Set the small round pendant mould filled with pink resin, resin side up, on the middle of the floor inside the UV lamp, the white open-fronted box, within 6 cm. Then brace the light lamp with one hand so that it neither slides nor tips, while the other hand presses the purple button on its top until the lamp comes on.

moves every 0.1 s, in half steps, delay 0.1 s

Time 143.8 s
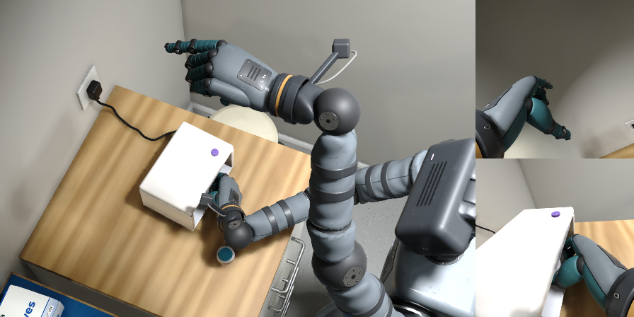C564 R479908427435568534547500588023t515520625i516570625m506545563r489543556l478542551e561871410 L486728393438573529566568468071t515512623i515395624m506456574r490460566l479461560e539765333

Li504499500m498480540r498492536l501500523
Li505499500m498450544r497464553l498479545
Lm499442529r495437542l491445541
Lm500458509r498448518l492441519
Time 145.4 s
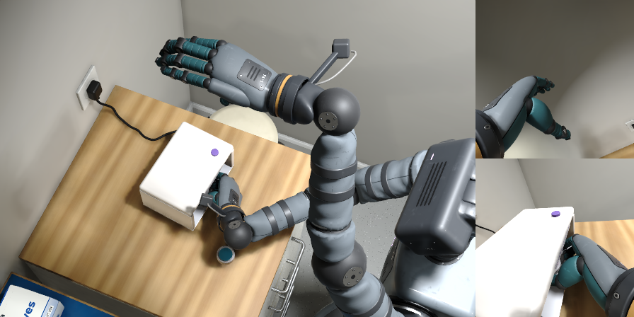C564 R479908427435568534547500588027t516517624i516574625m506545563r489543556l478542551e561871410 L486728393438573529566568468096t515512623i521394624m504394625r487393622l472398603e539765333

Rt499488500i499509500m500498507r500498506l500499504
Rt499493500i499506500m500498508r500499504l501497506
Rt500499500m500500506r500499506l501498503
Ri500501500r500499505l500500502
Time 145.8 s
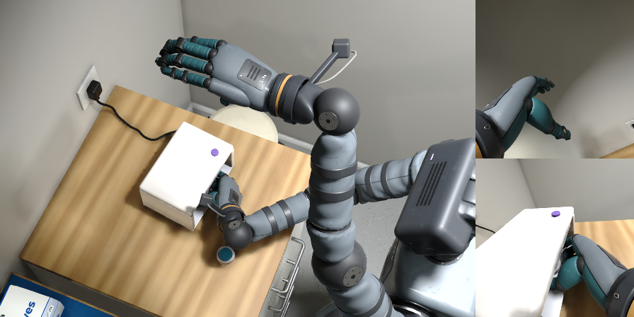C564 R479908427435568534547500588042t515507625i515583625m506543571r490541561l478540556e561871410 L486728393438573529566568468096t515512623i521394624m504394625r487393622l472398603e539765333

R503498499t500502500m500501502l500500502
R516490493 L500518500498506499500
R532482484m500500501e524520498 L496542503497512498500
R550470473505494496500l501500501e543534490 L490570501495520497500
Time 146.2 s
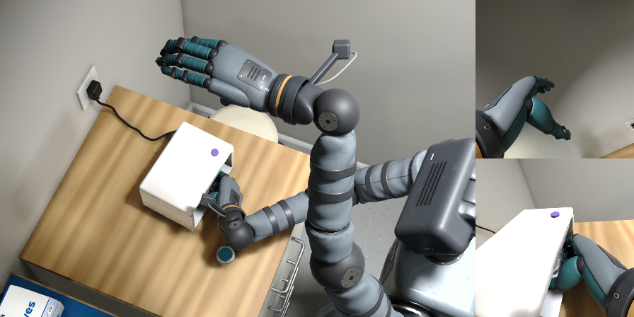C564 R481906426435568534547500588040t515509625i515584625m506544574r490540565l478540558e563874410 L486731393440574530565567466096t515512623i521394624m504394625r487393622l472397603e533767330

R564458465508488491500e556540486 L488590500491526495500
R567444471512478484500e559538492 L486606504490530494500
R564434483515466477500l500499501e554528510 L487614507490532494500
R555434496520460472500e544516524 L488616509488532493500
